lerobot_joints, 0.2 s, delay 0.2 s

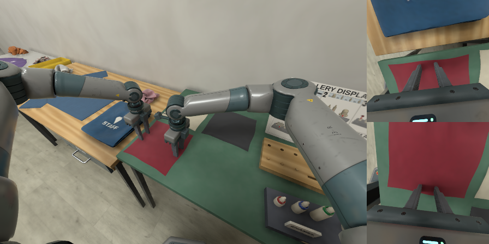R joints 90 6 -102 98 88 -78 25, 522 80 14, 0 0 -100, 93 -38 0, 40. L joints 102 44 -119 103 -87 68 -56, 601 276 14, 0 0 -100, 92 -38 0, 41. Torso joints 685. Base. Head 7 43. Camera 139 12 566, 72 9 -68, 12 -99 0
{"right_j1.pos": 90.3, "right_j2.pos": 5.9, "right_j3.pos": -102.2, "right_j4.pos": 98.4, "right_j5.pos": 88.2, "right_j6.pos": -77.9, "right_j7.pos": 25.0, "right_grip.pos": 31, "left_j1.pos": 101.6, "left_j2.pos": 43.9, "left_j3.pos": -119.1, "left_j4.pos": 103.2, "left_j5.pos": -86.9, "left_j6.pos": 67.8, "left_j7.pos": -55.8, "left_grip.pos": 32, "t1.pos": 685.5, "forward.pos": 0.0, "left.pos": 0.0, "turn_left.pos": 0.0, "pan.pos": 6.8, "tilt.pos": 42.9}

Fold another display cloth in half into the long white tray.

{"right_j1.pos": 89.9, "right_j2.pos": 5.8, "right_j3.pos": -102.4, "right_j4.pos": 98.0, "right_j5.pos": 87.9, "right_j6.pos": -77.7, "right_j7.pos": 24.7, "right_grip.pos": 31, "left_j1.pos": 101.1, "left_j2.pos": 43.7, "left_j3.pos": -119.1, "left_j4.pos": 102.9, "left_j5.pos": -87.1, "left_j6.pos": 67.5, "left_j7.pos": -55.9, "left_grip.pos": 30, "t1.pos": 685.2, "forward.pos": 0.0, "left.pos": 0.0, "turn_left.pos": 0.0, "pan.pos": 6.7, "tilt.pos": 42.9}
